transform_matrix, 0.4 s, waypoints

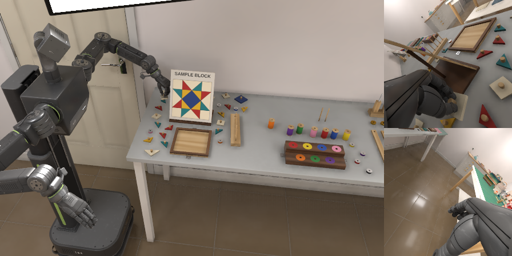R 356 -521 220, 0 0 -100, 98 -21 0, 81, tips 13 -10 103, 18 89 104, 3 90 105, -11 90 102, -24 88 86. L 429 417 100, 1 1 -100, -94 33 0, 4, tips 13 -30 105, 20 -47 106, 6 -47 106, -8 -35 49, -18 -34 45. Base. Camera 845 -1132 1200, -12 75 -65, 99 15 -1
right matrix: 0.206 0.978 -0.001 0.356 0.978 -0.206 0.001 -0.521 0.000 -0.001 -1.000 0.220; gripper: 0.081; thumb: 0.013 -0.010 0.103; index: 0.018 0.089 0.104; middle: 0.003 0.090 0.105; ring: -0.011 0.090 0.102; little: -0.024 0.088 0.086
left matrix: -0.328 -0.945 0.006 0.429 -0.945 0.328 0.007 0.417 -0.009 -0.003 -1.000 0.100; gripper: 0.004; thumb: 0.013 -0.030 0.105; index: 0.020 -0.047 0.106; middle: 0.006 -0.047 0.106; ring: -0.008 -0.035 0.049; little: -0.018 -0.034 0.045
base: 0.000 0.000 0.000

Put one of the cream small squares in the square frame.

right matrix: 0.206 0.979 -0.001 0.356 0.979 -0.206 0.000 -0.521 0.000 -0.001 -1.000 0.220
left matrix: -0.456 -0.890 -0.002 0.427 -0.890 0.456 0.004 0.309 -0.003 0.004 -1.000 0.098; gripper: 0.000; thumb: 0.014 -0.040 0.103; index: 0.019 -0.043 0.105; middle: 0.005 -0.041 0.104; little: -0.017 -0.034 0.045
